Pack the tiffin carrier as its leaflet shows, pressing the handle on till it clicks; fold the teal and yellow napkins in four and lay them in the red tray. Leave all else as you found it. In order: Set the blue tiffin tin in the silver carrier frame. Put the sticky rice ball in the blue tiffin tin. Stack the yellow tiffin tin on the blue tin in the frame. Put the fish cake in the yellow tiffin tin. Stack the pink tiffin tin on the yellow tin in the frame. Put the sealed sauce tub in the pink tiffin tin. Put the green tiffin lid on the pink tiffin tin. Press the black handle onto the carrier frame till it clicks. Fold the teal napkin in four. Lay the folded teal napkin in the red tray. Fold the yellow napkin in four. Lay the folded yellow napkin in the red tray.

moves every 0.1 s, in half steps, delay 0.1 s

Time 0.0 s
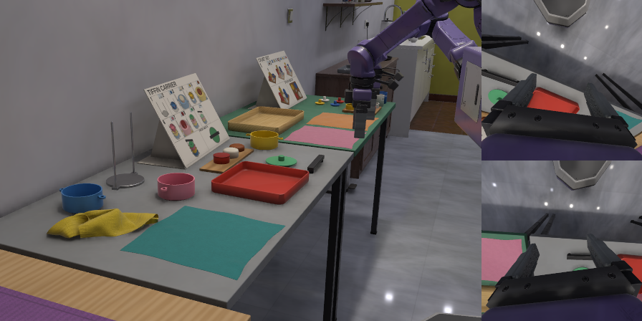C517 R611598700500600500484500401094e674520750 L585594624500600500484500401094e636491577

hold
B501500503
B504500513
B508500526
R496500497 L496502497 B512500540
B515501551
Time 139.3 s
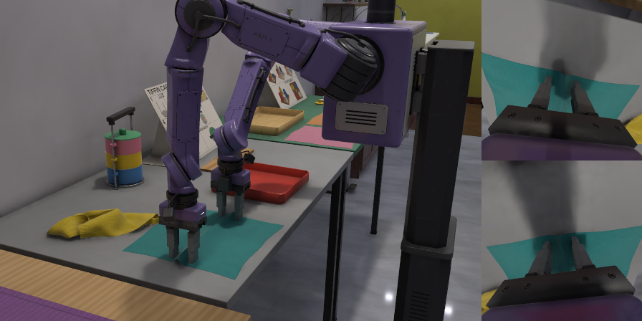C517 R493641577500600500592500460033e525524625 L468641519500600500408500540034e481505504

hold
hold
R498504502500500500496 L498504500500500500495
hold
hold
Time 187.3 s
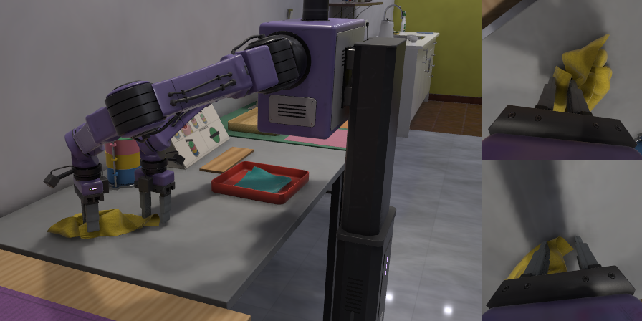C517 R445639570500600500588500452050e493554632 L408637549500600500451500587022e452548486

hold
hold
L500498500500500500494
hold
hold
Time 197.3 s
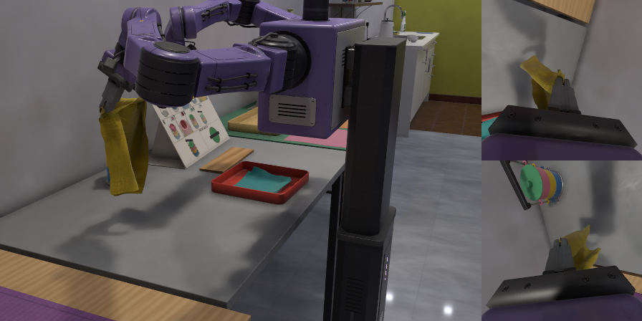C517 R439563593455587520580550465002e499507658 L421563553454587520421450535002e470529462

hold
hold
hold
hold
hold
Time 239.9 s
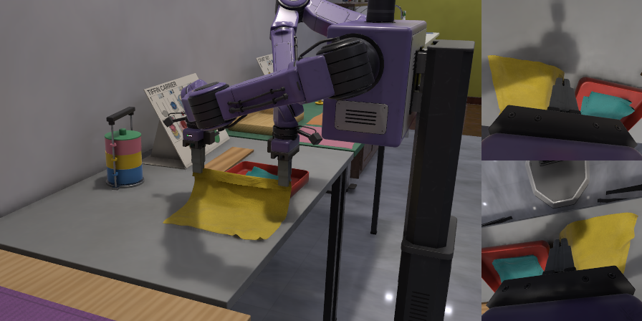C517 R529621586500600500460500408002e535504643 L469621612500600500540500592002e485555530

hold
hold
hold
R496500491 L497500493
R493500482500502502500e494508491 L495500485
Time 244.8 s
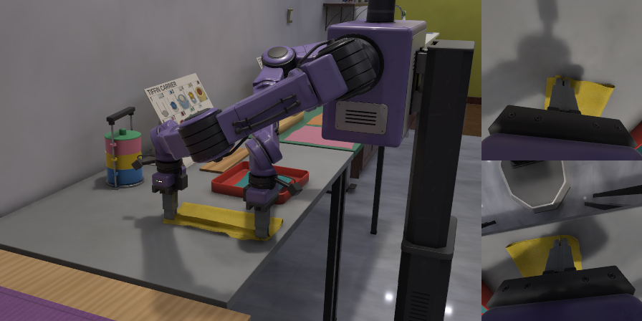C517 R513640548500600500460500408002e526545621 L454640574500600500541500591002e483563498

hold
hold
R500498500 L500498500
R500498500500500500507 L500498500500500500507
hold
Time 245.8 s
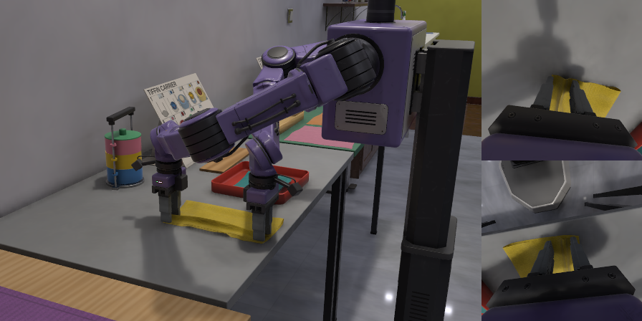C517 R513641548500600500460500408034e526545621 L454641574500600500541500591034e483563498

R500502500 L500500500
L500502500
hold
L500502500
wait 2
R500488500 L500488500498500500500
R500472500 L500472500498498500500
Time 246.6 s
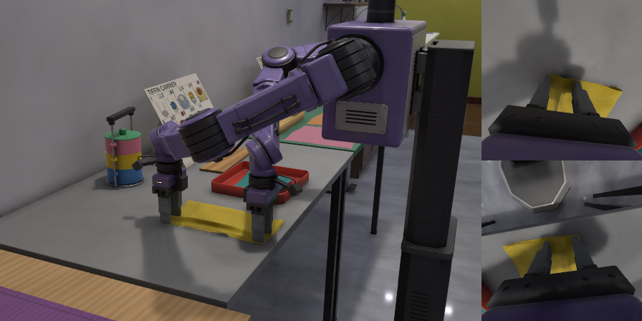C517 R513641548500600500460500408042e526545620 L454641574500600500541500591042e483563498

R500452508500496502500 L500452498498494500500
R502440519500490502503e497464528 L503440493500488500503
R501440535500480500500 L507440485500478500500
R502446545500470500500 L510448478500470500505e497478465
R500460553500464500500 L514460472500464500500e501484464
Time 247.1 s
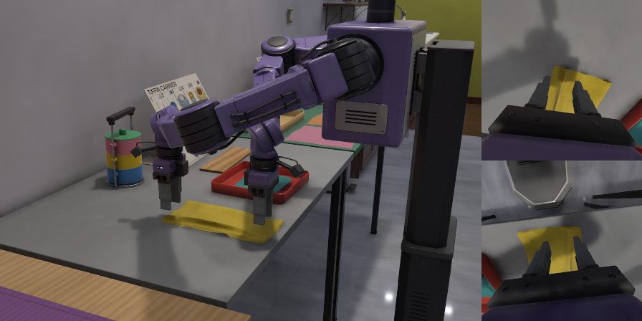C517 R514630552500600500468500405045e525539625 L454629572500600500532500595047e481558495

R498470555500462500503 L516470470500464498500
R494480552502462498500 L516478470500462498500
R491486549502462498500e513494549 L518484471500462500500
R489490545500462498500e512502541 L520490471498462500500
R487492544500462500500e514506541 L521492474498462500503
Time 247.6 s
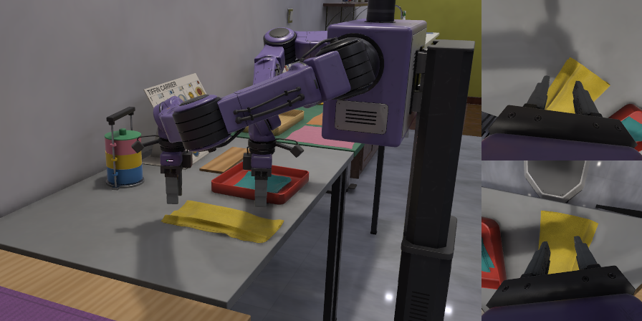C517 R512624564500600500498500400048e527534638 L458623565500600500502500600047e482554487

R484494540500462500500 L523494476500462498500
R482496539500462500503 L523496476500462500500e507494473
R481498535500462500500 L527500479500462500500e507500475
R479498533500462500504 L526500481500462500500e506500477
R478498528500462500500 L528498483500462498500e506496479
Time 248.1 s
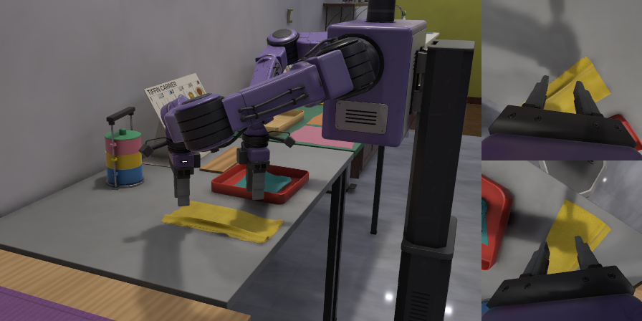C517 R509622573500600500528500404052e531535647 L464623560500600500472500596050e483553480

R477500526500462500500 L529500485500462498503
R477500524502462500500 L531500488498462498500
R475502522502462500500 L531502490498462500500
R476502520500462500503 L530502492500462500500
R474504517500462500500e506514509 L532502494500462500500
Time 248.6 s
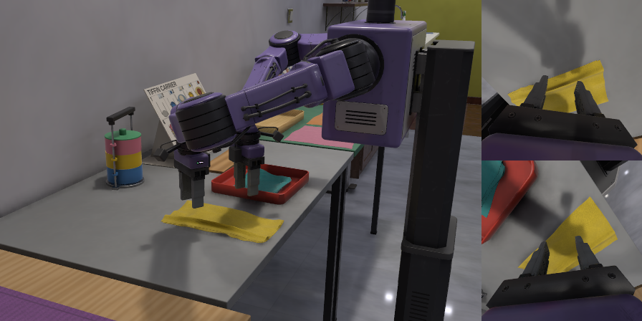C517 R503622578500600500556500417055e533536650 L470623557500600500444500583053e484551476

R475504515500464500500e505516507 L531502498500462500500e505504493
R475504512500462502500e502516500 L530504502500462500503
R476504510500462502500e502516500 L530506504500462500500
R478508508500462500500 L528508503500462500500
R478514506500462500500 L529512506500464500500
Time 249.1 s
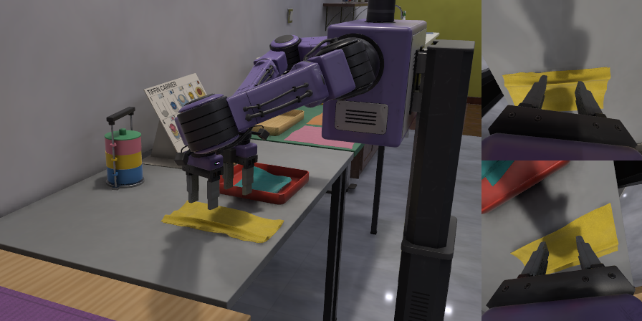C517 R497623581500600500578500438055e534540652 L477624557500600500422500562056e485552475

R479520504500464500500 L527520507500464500500
R483526503500470500500 L523526508500470498500
R487526504500476500500 L517526507500476498500
R494518501 L509518504500486500500
R498508500500494502500 L504510501
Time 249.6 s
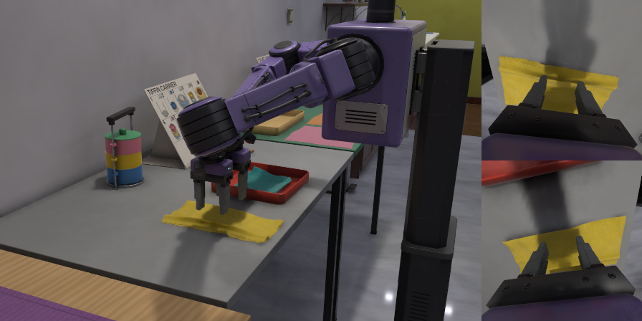C517 R493629582501600500591499459055e533544650 L482628558501600500409500541056e485553476

hold
hold
hold
R500504502 L500502502
R500508502 L500508502
R500516502e502516498 L501514504498502500500
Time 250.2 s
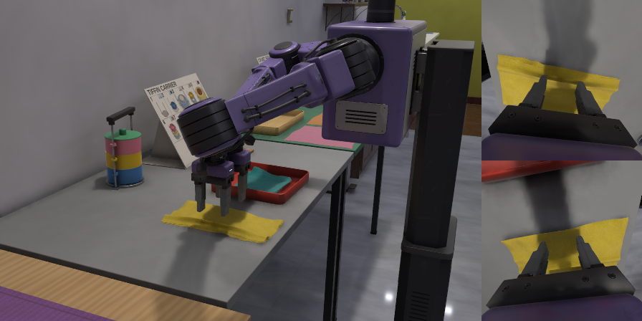C517 R493629582500600500592500460055e533544650 L482629558500600500408500540056e485554477

R500520502500502500500 L501520504
R502524502 L501522506500502500500
R501522504 L501524506e503514505
R502524502 L499524504e505518505
R500524500500502500500 L500524502500502500500
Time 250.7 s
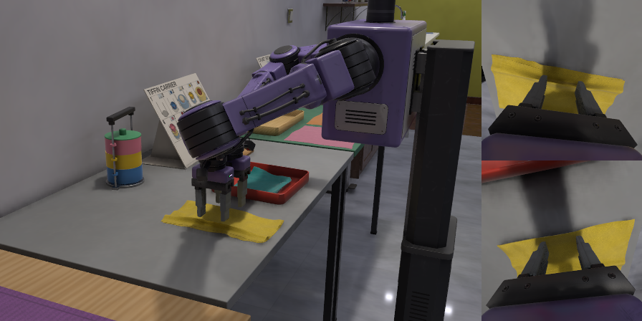C517 R493634583500600500591500459055e534547650 L483634559500600500409500541056e485556479

R498524498 L498522500
R496522497 L498522498
R498518498 L499518496
R499514496 L499514496
hold
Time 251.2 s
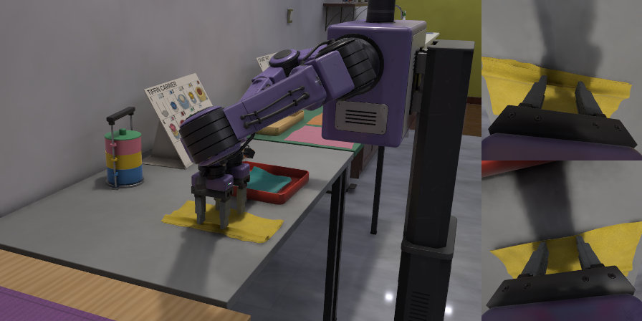C517 R493639583500600500591500458055e534550648 L482638559500600500409500542056e486558479

hold
L501510496
hold
hold
hold
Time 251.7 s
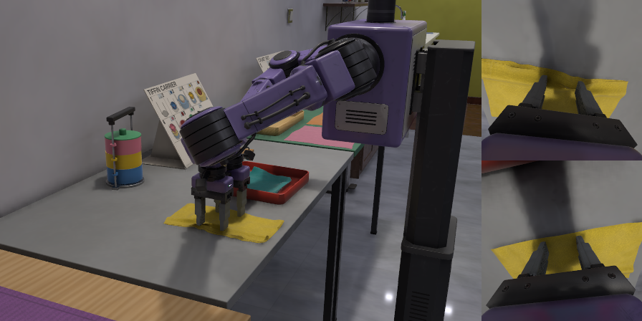C517 R493640582500600500591500458055e534551647 L482640559500600500409500542056e486559479

hold
hold
L500498500
L500498500
hold
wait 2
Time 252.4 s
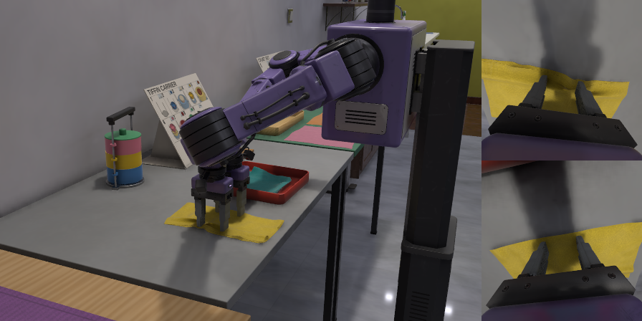C517 R493640582500600500591500458055e534551647 L482640559500600500409500542056e486559479

R500504500 L500502500
R500506500 L500504500
R500508500 L500508500
R500508500 L500508500
R500508500 L500508500
R502508500 L502506500
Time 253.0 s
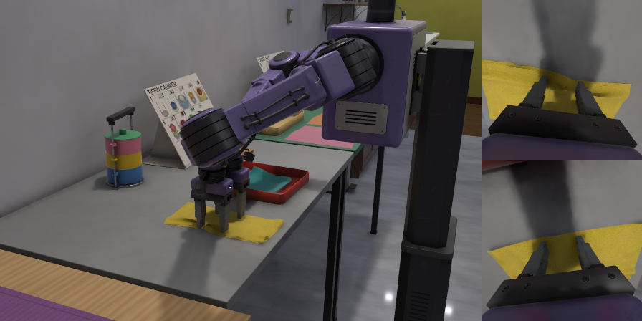C517 R493641582500600500591500458055e534551647 L482641559500600500409500542056e486559479

hold
R500508502500500500494 L500506500500500500493
hold
R500506502
hold
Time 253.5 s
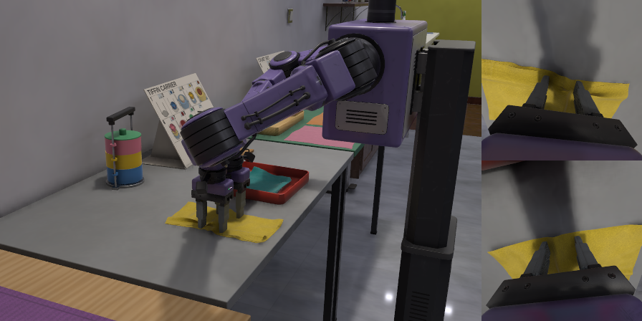C517 R493641582500600500591500458049e534551647 L482641559499600500409499542049e486559479

R500506502500500498496 L500506500498500498496
hold
R500506502500500500494 L500506500500500498494
hold
R502508502500500500495 L502506498500500500495
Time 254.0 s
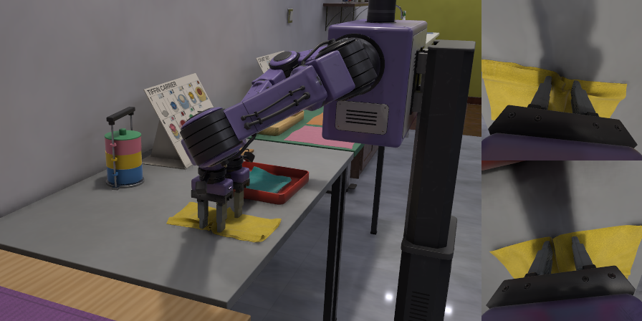C517 R493641582500600500591500458039e534551647 L482641559500600500409500542039e486559480

R500506502
R500506502500500498495 L502506498498500500495
hold
R500506502500500500494 L500506500498500498495
hold
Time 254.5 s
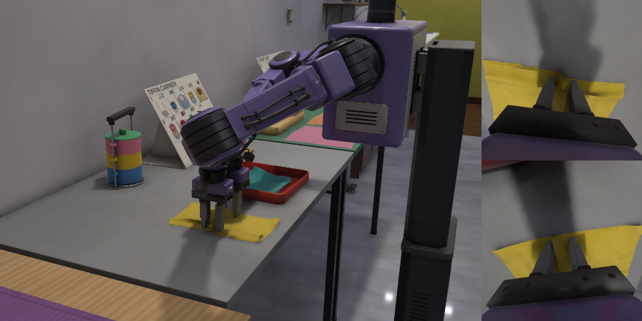C517 R493641582500600500591500458024e534551647 L482641559499600500409499541025e486559479

R502508502500500500495 L500506498500500498494
hold
R500506502500500498494 L500506498500500500495
hold
R500506502500500500493 L500508500498500500492
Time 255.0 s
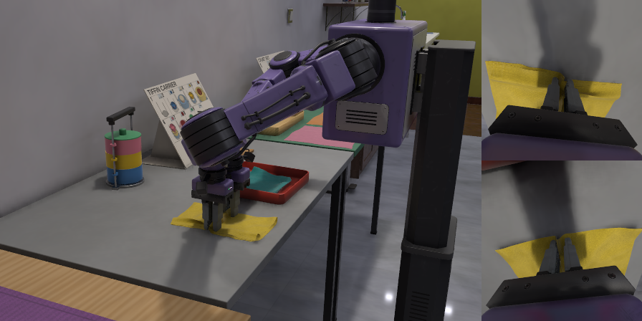C517 R493641582500600500591500458014e534551647 L482641559500600501409499541015e486559479

hold
R500508502502500500495 L500506498498500498495
hold
hold
R502506502
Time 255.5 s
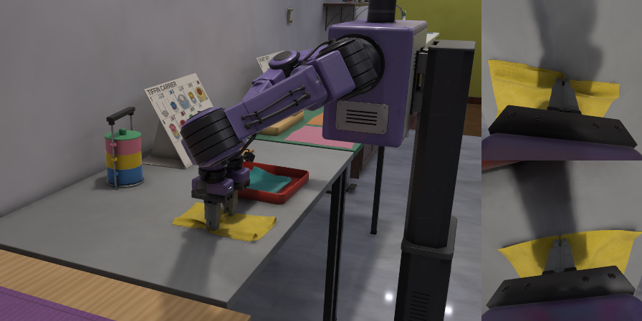C517 R493641582499600500591501458003e533551647 L482641559500600500409500541003e486559480

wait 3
R500496502500500498500 L500496498
R500482502 L500484498498502502500
R499462504 L498466498
R502448502 L498450498
R504440503e499468514 L500440498
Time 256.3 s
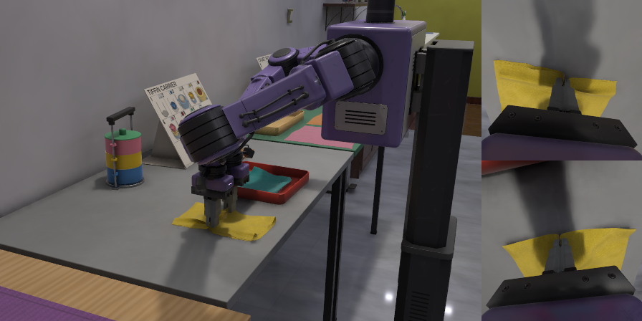C517 R493637582500600500591500459003e533549647 L482637559500600500409500542003e485558479

R504440503e501470515 L498438498
R501440504500500498500e501470515 L498438498e498480489
R499440506e500466510 L498440498
R501440506e502464513 L498440500
R500440508e502464511 L498440502
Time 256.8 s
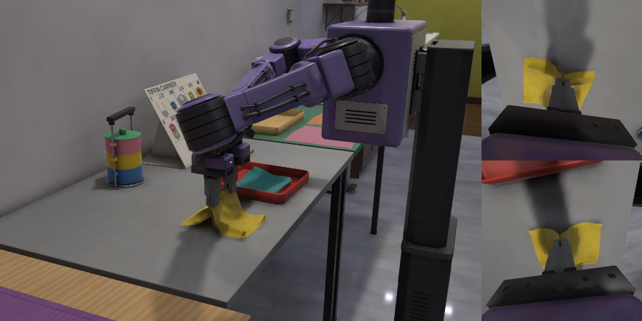C517 R493623582500600499591500459003e533541651 L482623559500600500409500542003e485552477

R502442509e504464513 L498440502
R500440512e504460513 L495440503
R499442516e505464515 L495442507
R498442522e509466516 L493442513e493482507
R498446530e514468521 L494444523500500502500e487472524
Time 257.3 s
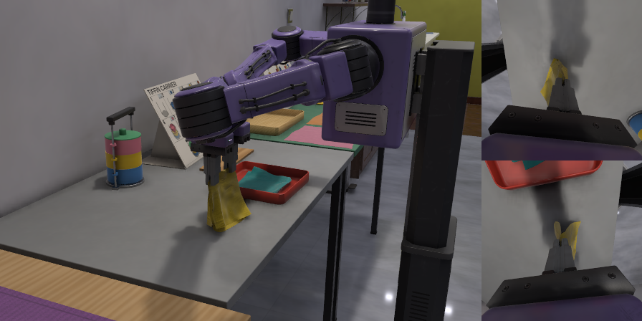C517 R492608585500600499591500459003e535531655 L482608561500600500409500542003e483545477

R497454538504502501500e517470526 L494452531
R495462548504502503500 L492460541499500504500
R494468554504500503500 L491466547499500504500
R493474560504500503500 L488472551501498506500
R493478560504500503500 L490476551
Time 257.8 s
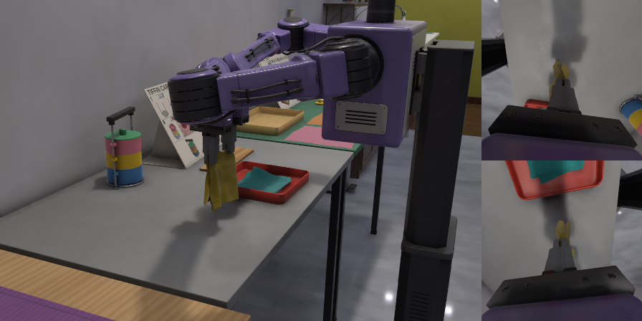C517 R491599593498600500591502458003e538527660 L481599569498600501409498542003e479542484

R494482552504500503500 L491482545501500504500
R496486542504500503500e517496519 L492486533501500504500
Re510504512 L495492517
R500498512
hold
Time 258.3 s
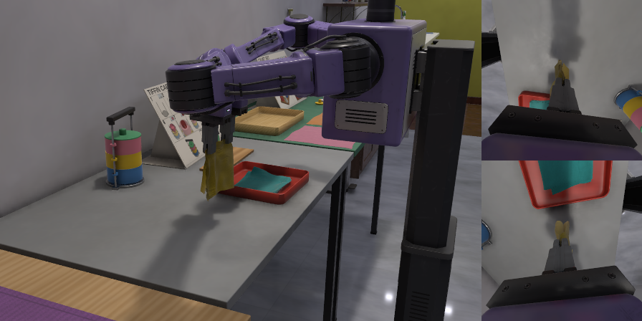C517 R490596602496600501591504458003e543525666 L479596578495600502409495542003e477539493

hold
hold
hold
hold
hold
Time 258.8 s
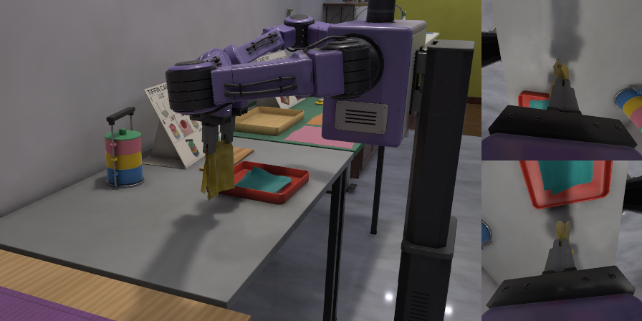C517 R490596602496600501591504458003e543525666 L479596578495600502409495542003e477539493

hold
hold
hold
hold
hold
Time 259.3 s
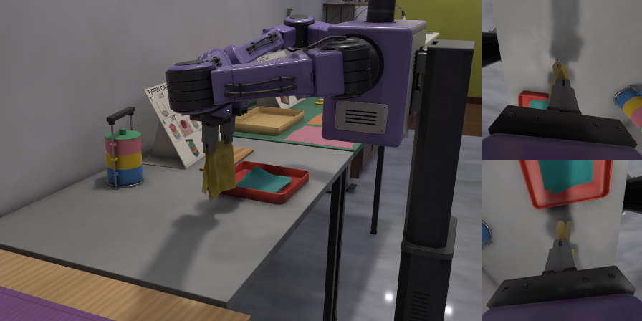C517 R490596602496600501591504458003e543525666 L479596578495600502409495542003e477539493

hold
hold
hold
hold
R499502516506500503500 L494500509500500502500
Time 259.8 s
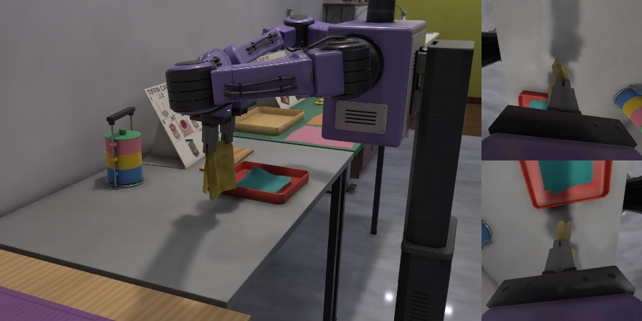C517 R490596602496600501591504458003e543525666 L479596578495600502409495542003e477539493

R497502528507500505500 L492498521499500504500e497506524
R494500544507500505500 L489498539501500506500
R489500557507500507500 L488498553502500509500
R490500565507500507500 L488498561504500511500
R490500565507500507500 L490498563504500511500
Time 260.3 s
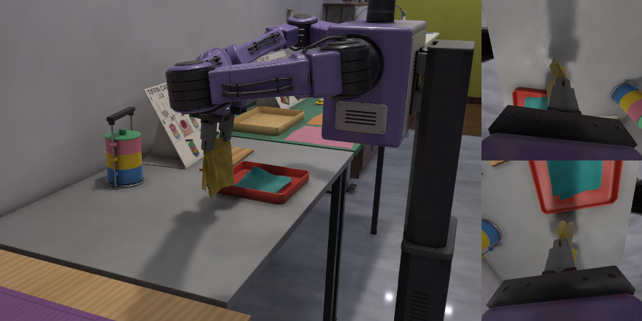C517 R488595611491599505590511459003e547524670 L477595587491600504410490542003e476539501

R491500566505500507500 L490498561504500509500e501504557
R491500566505500507500e535510529 L490498561502500509500e504508554
R491500566504502509500 L490500563504500509500
R491502566505502507500 L490502563502500509500
R493500566505502507500 L490500563504500509500
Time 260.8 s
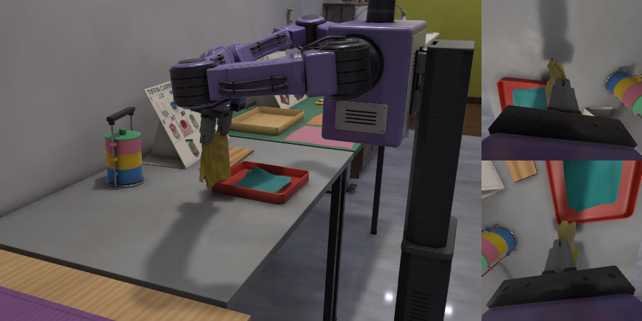C517 R486595623485599507590517459003e553525675 L475595600485599506410484541003e477540512

R493500566505500507500 L492498564504500509500e511506557
R494500564505500507500 L494500564505502507500
R494502564505500507500 L494500562503502507500
R493502566505502507500e537510521 L492500564505502507500
R493502566505502507500e533516519 L492500564504500509500
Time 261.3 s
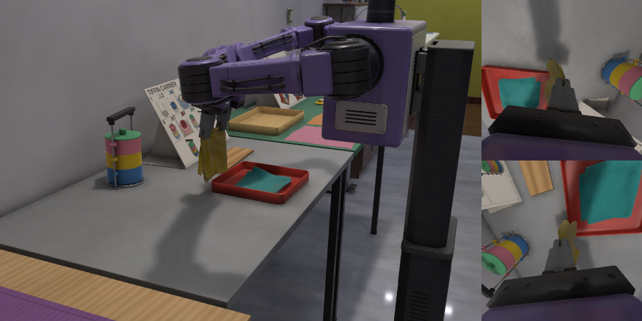C517 R484595638480597510588523459003e561526681 L474595614480598508412478542003e479541525

R493502566505502507500 L492502564504500509500
R494502564504502509500 L492502564504500509500
R494506564506500509500 L492506564504502511500e528510554
R492510564506500511500 L490508561506500511500
R491516559508500512500 L489516557508500514500
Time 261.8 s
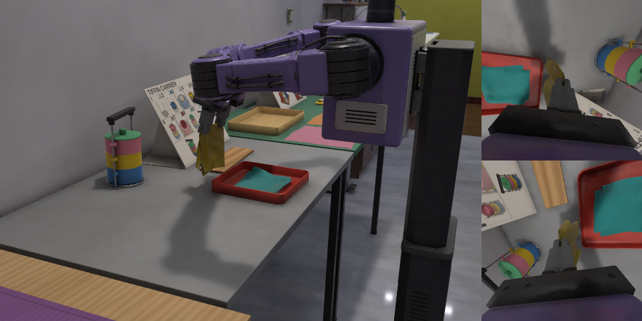C517 R483596652474596513586529459003e569529685 L472596629474596511414471541003e484541538

R490524553507502516500 L488524553509500516500
R492538539509502516500 L490540539509502518500
R497548524509500516500 L496548522507500518500
R513548505506500511500 L512548502506500511500e503526494
R531540490505500507500 L531540488505500507500e496524487
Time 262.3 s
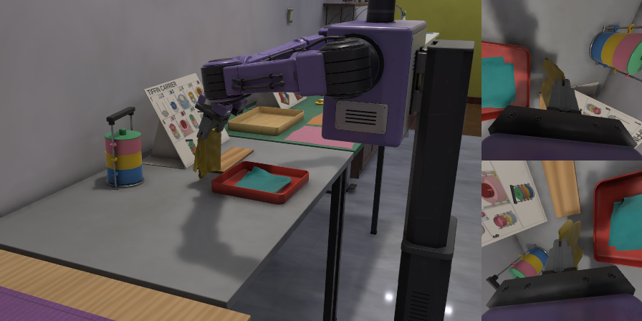C517 R481604662463591519582541461003e574532687 L470603639463591517418459539003e489544546

R545528480 L545528478e491518482
R554520476501500504500 L552518473501500504500e491508484
R556516474501500504500 L554516474501500504500e492506486
R556514474e537512507 L556516474501500504500e494506489
R556518476504502503500 L554520474501500504500e496508491
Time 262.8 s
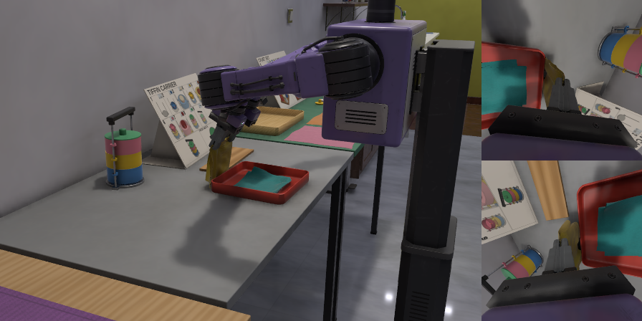C517 R491609657459589520581545462003e581535689 L480609634460589519419455539003e488547542

R554524476503502505500 L552522475501500504500e498510491
R551528477503500507500 L549528477501500504500e501512496
R547530480503500507500 L547530478503498507500e503514496
R540528483503500505500 L538528481
R529522487 L529520485501500504500
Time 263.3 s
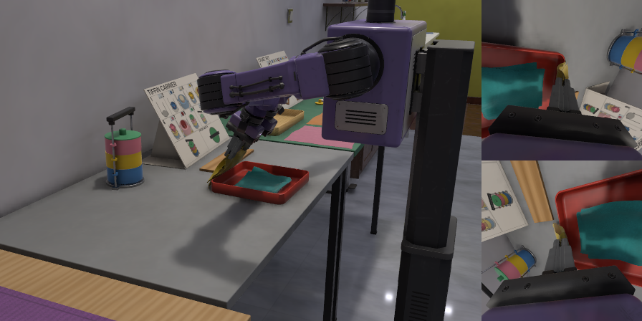C517 R503615652456587522579549462003e588538690 L492615629456587521421451538003e488550541

R518514491 L516512491
hold
hold
hold
R506504499502500502500 L505504497502500500500
R511508496 L511510494
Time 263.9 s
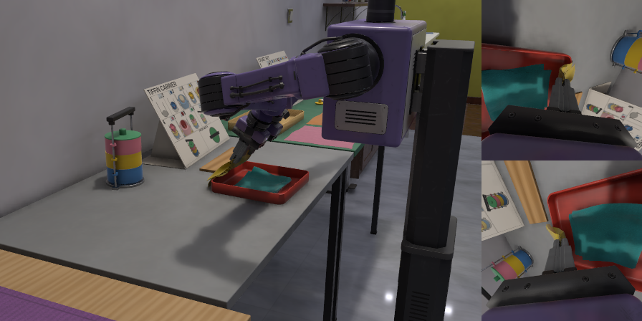C517 R506617651455587522578550463003e590539690 L495617628455587521422450538003e488551541

R520516492501500504500 L520518492502500502500
R527520489 L527520489501500504500
R531524488 L531522488e507516503
R531524488502502502500 L531522486502500502500
R533524488501502504500 L531524486502500502500
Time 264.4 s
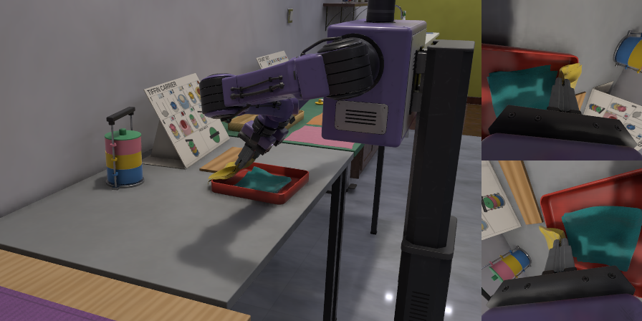C517 R510620649453586522577552463003e592541690 L499621626453586522423448537003e489552541

R533524486 L531524486
R533522488502500502500 L533524488501500504500
R533524488502500502500 L533522486e511516506
R533522488 L533522486e511518504
R533522486502500502500 L533520486e509516504
